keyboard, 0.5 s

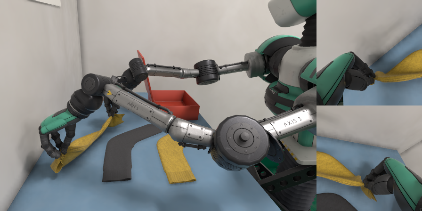R -165 338 735, -5 100 2, -85 -5 52, 0, tips 14 43 124, 22 48 125, 4 48 125, -13 47 122, -28 49 109. L -245 333 473, -4 100 0, 100 4 6, 0, tips 13 -40 124, 22 -48 125, 3 -50 126, -12 -47 122, -27 -49 109. Base. Camera 418, 2 37 93, 100 -6 0

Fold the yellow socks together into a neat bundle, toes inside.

R> r25 w1 L> r25
